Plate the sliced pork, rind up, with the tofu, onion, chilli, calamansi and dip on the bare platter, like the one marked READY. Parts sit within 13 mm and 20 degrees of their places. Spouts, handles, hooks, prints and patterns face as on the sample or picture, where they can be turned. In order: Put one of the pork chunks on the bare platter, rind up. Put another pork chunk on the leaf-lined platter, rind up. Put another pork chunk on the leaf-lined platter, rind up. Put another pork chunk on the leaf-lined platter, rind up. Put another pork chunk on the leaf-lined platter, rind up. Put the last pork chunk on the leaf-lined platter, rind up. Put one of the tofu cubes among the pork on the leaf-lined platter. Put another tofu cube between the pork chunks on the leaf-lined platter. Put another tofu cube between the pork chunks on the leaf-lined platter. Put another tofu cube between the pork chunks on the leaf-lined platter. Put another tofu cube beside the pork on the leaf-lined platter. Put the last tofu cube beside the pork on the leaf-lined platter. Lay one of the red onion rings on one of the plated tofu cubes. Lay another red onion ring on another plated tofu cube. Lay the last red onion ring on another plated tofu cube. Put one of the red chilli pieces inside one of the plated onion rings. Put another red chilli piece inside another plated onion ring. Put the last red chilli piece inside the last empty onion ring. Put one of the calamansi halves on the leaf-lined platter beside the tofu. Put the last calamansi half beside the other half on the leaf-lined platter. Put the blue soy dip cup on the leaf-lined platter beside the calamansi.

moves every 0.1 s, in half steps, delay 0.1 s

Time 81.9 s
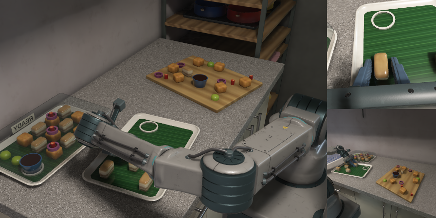C532 R474667467528571565592500460037e527616376

R511440523498498499500
R523438549496496500500e500456513
R532452576490488503500
R536472592485480505500
R540488600481474506500
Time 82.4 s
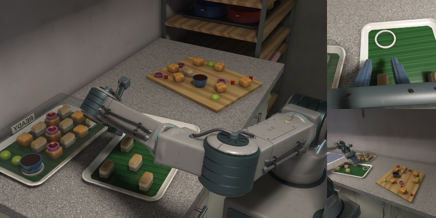C532 R477654475525573564593500464037e527606378

R539494602479470505500
R540498600480468503500e496394580
R540500600478470502500e497392599
R542502599478470502500e501390620
R542502601478470502500e508392635
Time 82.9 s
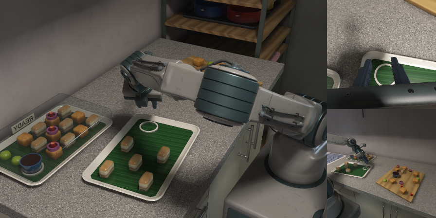C532 R487653501506585553599499489037e526579397

R542502599477468500500e514406646
R541502598477468498500
R542502599478468496500
R543500597479470494500
R545500598479470494500
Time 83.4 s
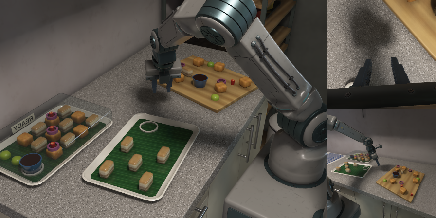C532 R498653527494594535599500516037e530557434

R545500598477470494500e505500625
R547500598477470492500e497516618
R547502598480470491500e494528615
R547502598480470491500e496536614
R549502599480470491500e496544614
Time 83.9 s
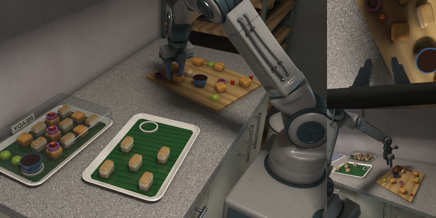C532 R510653552494599514590499543037e531557466

R547502598483474489500
R545504593486478491500
R537506573493486495500
R526506552
R512504526501500498500
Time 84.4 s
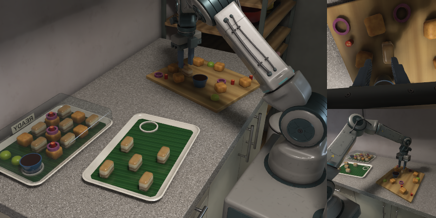C532 R521654576500600500579500561037e532569492

hold
R500502500500500500500
hold
R500498500
R498502499
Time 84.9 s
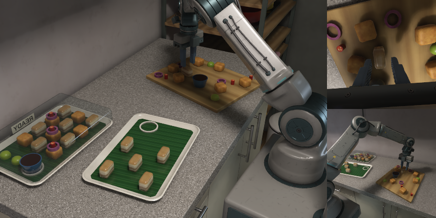C532 R523655579500600500579500561037e533571495

R497512497
R496524494500500500497
R495536496
R496540499500498500497
R500532500
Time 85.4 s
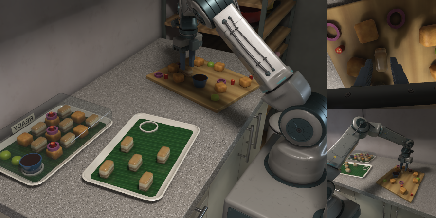C532 R522659578500600500579500561034e532572495

R502520501
hold
hold
hold
R501500498500500500497
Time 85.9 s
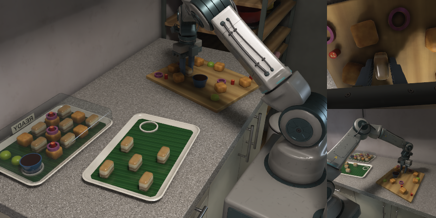C532 R522664578500600500579500562031e531574496

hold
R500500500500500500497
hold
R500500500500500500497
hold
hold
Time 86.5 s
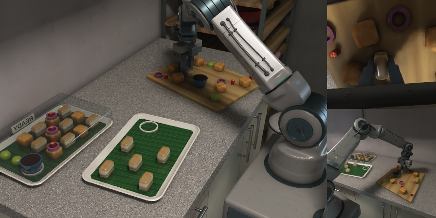C532 R522664578500600500579500562024e531574496

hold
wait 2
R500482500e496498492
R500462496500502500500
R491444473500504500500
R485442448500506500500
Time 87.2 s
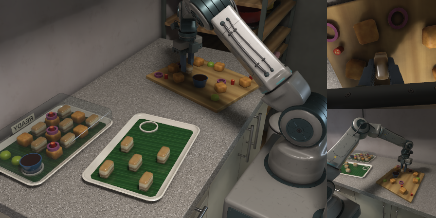C532 R522659577500600500579500561023e531573495

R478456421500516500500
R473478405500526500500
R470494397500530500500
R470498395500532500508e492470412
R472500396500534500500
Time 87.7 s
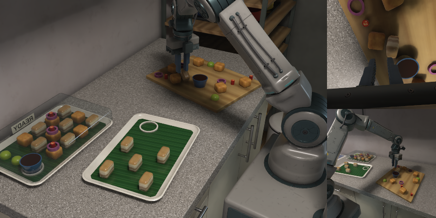C532 R515652555500600500589500545022e531561477

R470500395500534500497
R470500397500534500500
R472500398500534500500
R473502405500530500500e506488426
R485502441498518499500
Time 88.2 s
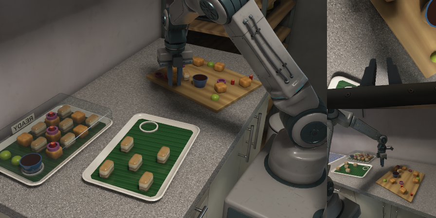C532 R508652529500600501599500516019e532555455

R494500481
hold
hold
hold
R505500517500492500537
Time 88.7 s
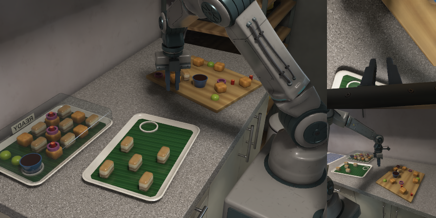C532 R506652524500600500599500511019e532554449

R511500534500484500500
R513500541500474500500
R511500538500464500500
R511500534500460500500
R509498533500460500500
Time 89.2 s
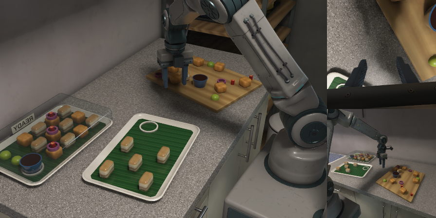C532 R509652532500600500595500532056e533554455

R509498533500460500500
R509500533500460500500
R509500533500462500500e500506528
R511500534500462500500
R509500533500460500500
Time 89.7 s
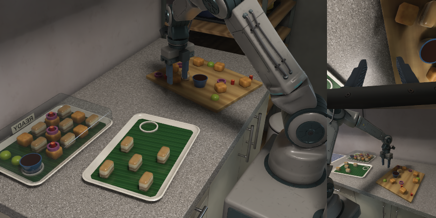C532 R511652540500600500578500563056e534555464

R511500534500460500500
R511500534500462500500
R509500533501462498500
R509500533500460500500
R509500533500460500500
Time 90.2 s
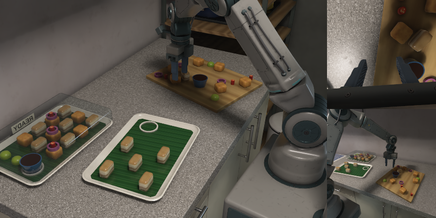C532 R514652549500600500551500586056e536556471

R511500534500462500500
R509502533500462500500
R509502533500462500500e501510526
R511502534500460500500
R509500533500460500500
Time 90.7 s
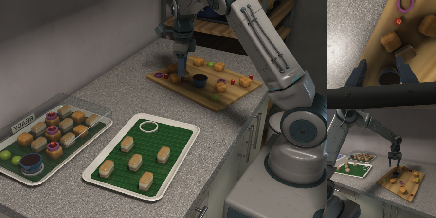C532 R516652558500600500518500598056e538557479

R511502534500462500500
R511504534500462500500
R509506533500462500500
R509510533500468500500
R509514533500478500500
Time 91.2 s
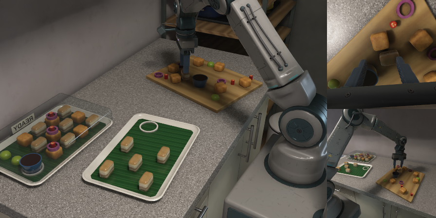C532 R519653566500600500484500599056e540560487

R507512522500488500500
hold
hold
hold
R499512502500498500500
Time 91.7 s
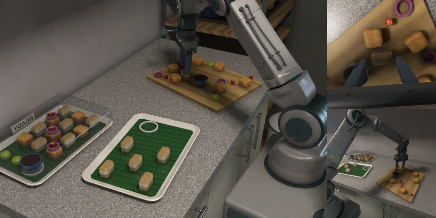C532 R520655570500600500476500597056e541562491

R497524501500496500497
R497536501
R498540499500500500497
R500532500
R500518500
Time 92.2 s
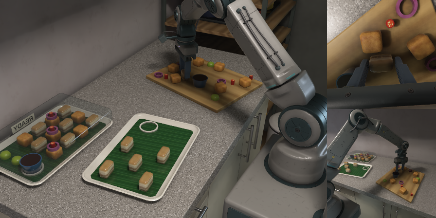C532 R519662570500600500475500597050e539564493

R500508500
hold
hold
R500498500500500500497
hold
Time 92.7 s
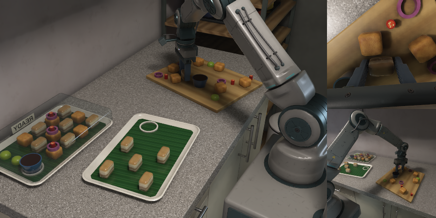C532 R519664570500600500475500597050e539565494

R500500500500500500497
hold
R500500500500500500497
hold
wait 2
R500480500e497496490
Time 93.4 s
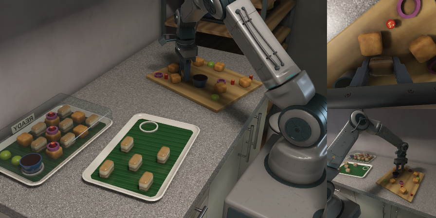C532 R519664570500600500475500597043e539565494

R500460496
R491444473
R486442446500504500500
R477458417500512500500
R473480400500518500500
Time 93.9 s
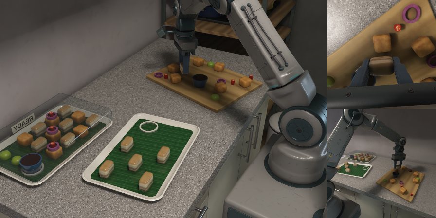C532 R517653563500600500476500597043e540560487

R470494395500522500500
R471498393500522500500e504468425
R471500393500524500500e505472427
R469502393500524500500
R471502393498524499500
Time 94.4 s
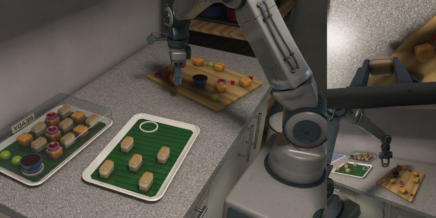C532 R510651536500600501496499600043e543550468

R471500393498522499500
R471500393500522500500
R469502393500524500500
R471502393500524500500
R470504395500524500500e519492449
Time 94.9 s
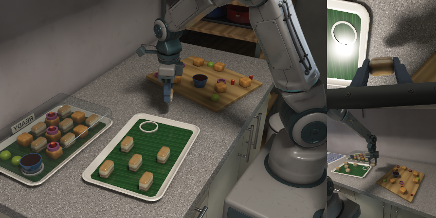C532 R502652508500600501517499598043e548544453

R471504393499524502500e516494451
R471506393500522500500
R470506395500520500500
R472510402498518499500
R479514424497512501500
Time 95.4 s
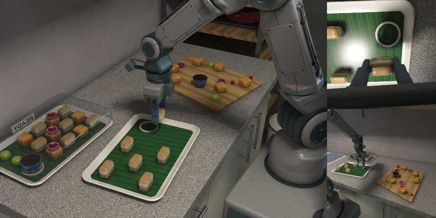C532 R494653481500600501536499593043e552543440

R485516448
R493510474500502500500
hold
hold
hold
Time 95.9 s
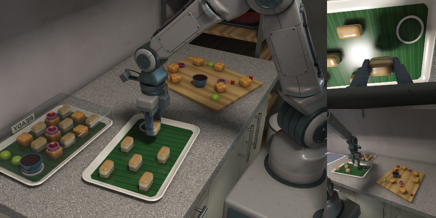C532 R492656471501600501540499592043e552543436

hold
R496512499
R494526500
R491542501
R491546501499500502500
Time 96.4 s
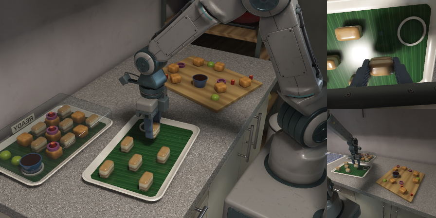C532 R491659471501600500540499592043e550544436

R496538500
R498524499
R500512500
R500506500500500500511
hold
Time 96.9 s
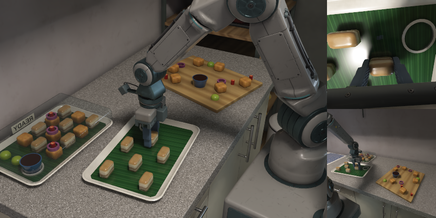C532 R490666471500600500540500592044e544547436

hold
hold
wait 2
R500484500
R500466500e520490492
R502456501
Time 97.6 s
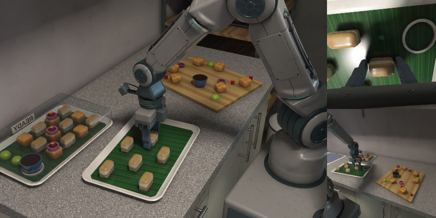C532 R490666471500600500540500592054e544547436

R502456505
R506464530500498500500
R511472557500494500494
R518480585501486498500
R522484602501480498500
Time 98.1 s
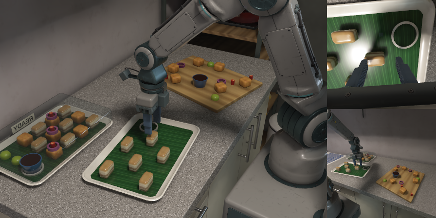C532 R491656477500600500538500592048e550544438

R525490612500474500500
R524494613500472500500
R524498613500472500500e473514550
R522498613500472500500e471518551
R522500613500470500500
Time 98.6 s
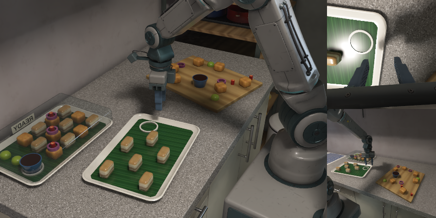C532 R497654505500600500517500599048e546545450

R524500613501470498500
R524500613501472498500
R523500611500472500500
R525500612500472500500
R524502613500472500500e484534571
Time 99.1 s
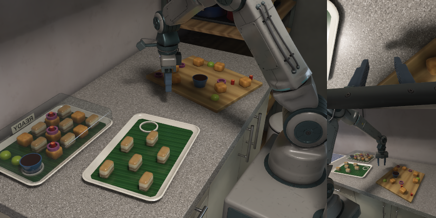C532 R503654534500600500491501600048e540551467

R523504611500472500500e486538572
R521506604502476501500e491540571
R518508583502484501500e496534558
R513510558
R507508528
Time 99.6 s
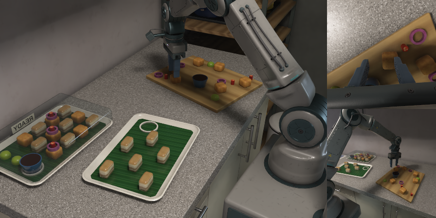C532 R509655561500600500470500595048e537561485

hold
R500498500
R498498499
R500502500
R500512500
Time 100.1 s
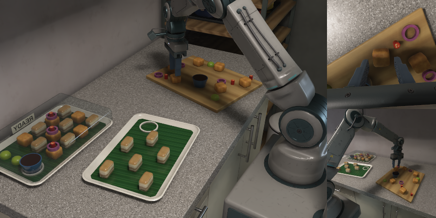C532 R510656564500600500469500595048e537562488

R500524500500502500497
R500534500
R500536500500502500497
R500528500
R500516500
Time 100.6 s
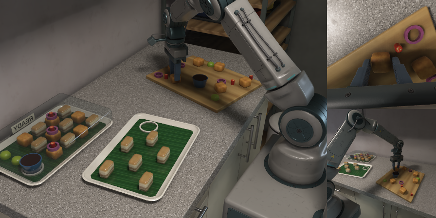C532 R510662564500600500470500596042e536565489

hold
R500502500
R500500500500500500497
hold
R500500500500500500497
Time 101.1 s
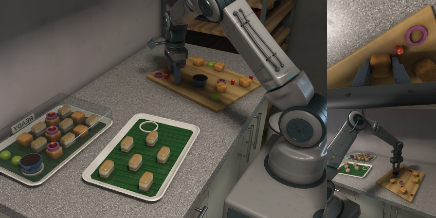C532 R510664564500600500471500596039e535565490

hold
R500500500500500500497
hold
hold
hold
R501482498500500500497
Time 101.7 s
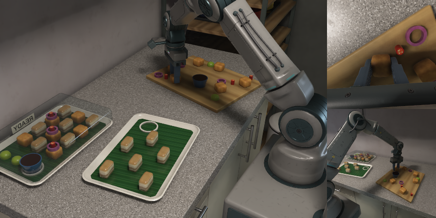C532 R510664564500600500471500596034e535565490

R499462491500500500496
R490450464500498500508
R480452433500494500500
R474462409500488500508e513454430
R473474399500482500500e516458429
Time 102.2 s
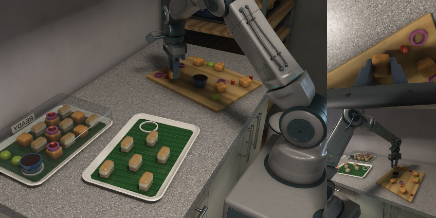C532 R508656557500600500469500595032e538559483

R472486396498478499500e518462434
R473494394498478499500
R470496395500478500500
R471498393500478500500
R471498393498478499500
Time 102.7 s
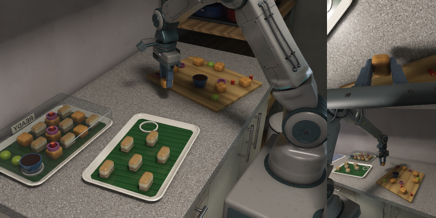C532 R501652531500600500452500588032e543550467

R472500396498478499500
R470500395500478500500
R471500393500478500500
R471500393500478500500e513490458
R472500396498478499500
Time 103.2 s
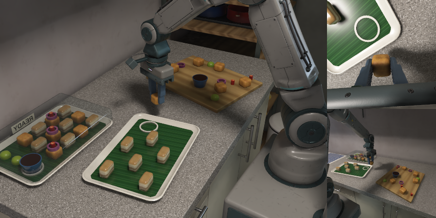C532 R493652503500600501436500577032e549544455

R470502395498478499500
R472500396500478500500
R471500393499478502500
R471500393499478502500
R470502395500478500500
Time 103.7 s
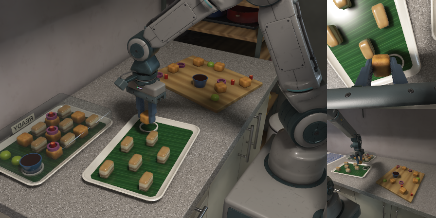C532 R486652476500600500422500563032e552543447

R470502395500478500500
R471504393498478499500e490506464
R472504396498478499500
R472508398500482500500
R473510405500486500500
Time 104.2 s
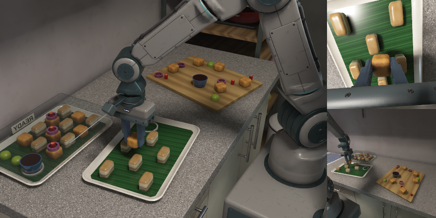C532 R478653449500600500411500546032e550544438

R481514425499492502500
R486514450
R492510476
R496504492
hold
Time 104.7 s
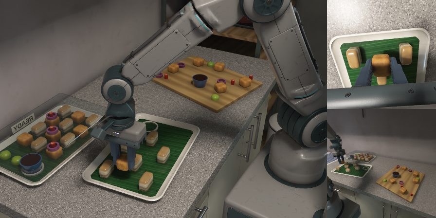C532 R473656432500600500408500540032e546547432

hold
hold
R503510497
R505524493501498498500
R505540493
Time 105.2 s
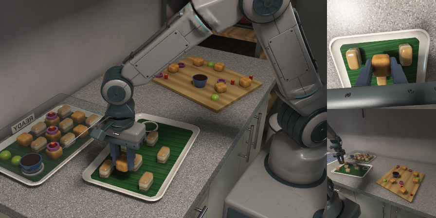C532 R473657431500600500409500540032e546547432

R501546496
R502538501
R502524501
R500512500
R500506500499500502514
